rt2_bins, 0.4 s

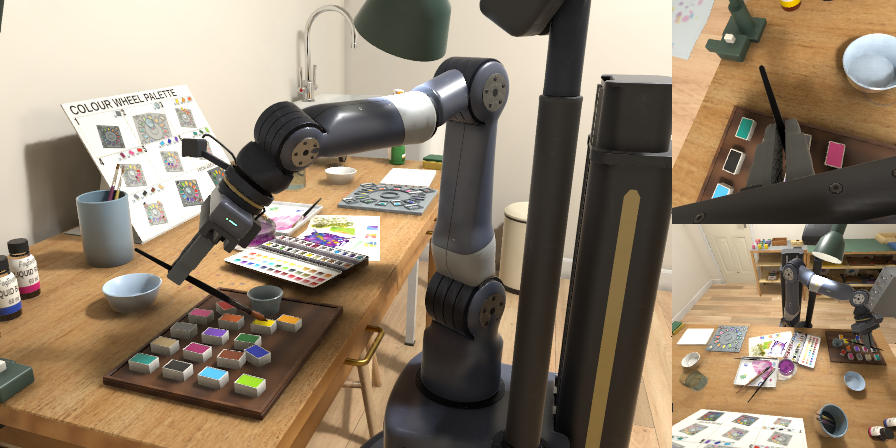R 377 382 105, 57 34 -75, 51 -86 0, 7. Base. Camera -57 970 402, 33 -89 -32, -94 -35 -1

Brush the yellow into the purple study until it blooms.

0 128 130 128 128 128 128 255 128 128 128
